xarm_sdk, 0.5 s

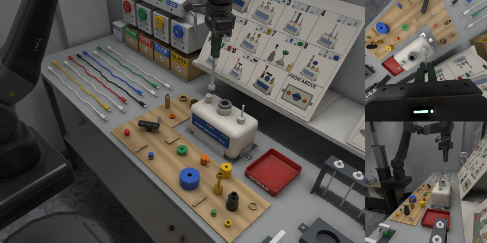R 631 -262 1076, 0 1 -100, 56 83 0, 7. Base. Camera -50 -762 1510, 56 52 -65, 69 -73 1
arm.set_servo_cartesian([630.8, -262.4, 1075.6, 179.8, -0.2, 145.8])
arm.set_gripper_position(54)
base.move(0.0, 0.0, 0.0)

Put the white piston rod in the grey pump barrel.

arm.set_servo_cartesian([609.8, -334.4, 1093.9, 180.0, 0.0, 153.5])
arm.set_gripper_position(33)
